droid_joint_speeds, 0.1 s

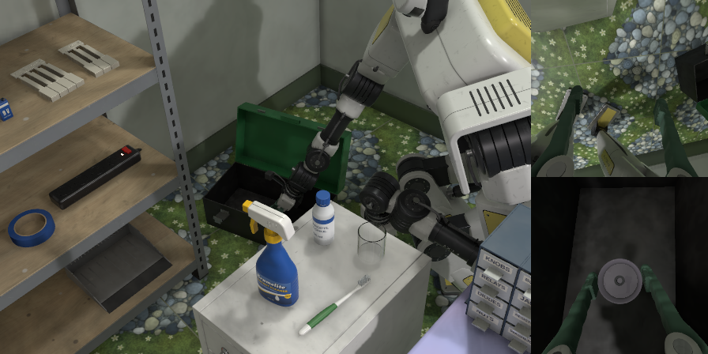R joints 70 22 -75 35 3 -21 -88, 624 -410 25, 48 -16 -86, -32 -95 0, 74. L joints 30 5 -42 125 4 -104 60, 341 48 339, -4 -16 -99, 40 -91 13, 124. Torso joints 47. Camera 565 1216 1661, 3 -75 -67, -100 2 -7

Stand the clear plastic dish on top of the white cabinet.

[0.00, 0.00, 0.00, 0.01, 0.00, -0.01, 0.00, 0.47, 0.00, 0.00, 0.00, 0.00, 0.00, 0.00, 0.00, 0.00, 0.000]
